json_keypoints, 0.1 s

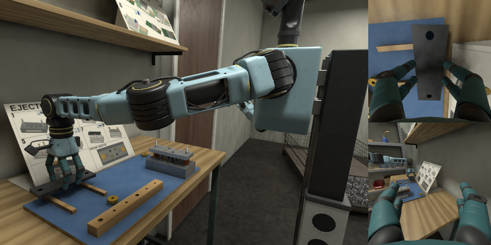R 475 -318 1157, 46 89 -7, 89 -46 2, 112, tips 19 -66 131, 19 66 131, -19 66 131, -19 -66 131. L 580 425 917, 0 0 -100, 100 -9 0, 49, tips 19 33 130, 19 -33 131, -19 -33 131, -19 33 131. Base. Camera 5 774 1226, 46 -87 -20, -88 -47 4
{"right": {"points": [419.8, -424.4, 1165.7, 416.3, -287.9, 1155.4, 533.4, -348.2, 1158.6], "thumb": [18.6, -65.8, 131.2], "index": [18.6, 65.7, 131.2], "middle": [-18.6, 65.7, 131.2], "ring": [-18.6, -65.7, 131.2]}, "left": {"points": [580.7, 425.2, 1036.6, 614.8, 421.8, 916.6, 546.1, 428.1, 916.7], "thumb": [18.7, 32.6, 130.3], "index": [18.6, -32.6, 131.0], "middle": [-18.6, -32.7, 130.9], "ring": [-18.6, 32.5, 130.8]}, "base": [0.0, 0.0, 0.000]}

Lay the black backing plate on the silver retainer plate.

{"right": {"points": [417.8, -425.3, 1165.8, 414.3, -288.9, 1155.8, 531.3, -349.2, 1159.1]}, "left": {"points": [568.3, 407.1, 1082.8, 594.8, 399.4, 963.0, 542.9, 414.5, 962.7], "thumb": [18.7, 3.1, 120.8], "index": [18.6, 12.6, 110.2], "middle": [-18.6, 11.5, 111.1], "ring": [-18.6, -12.0, 111.1]}, "base": [-0.2, 0.2, 0.000]}
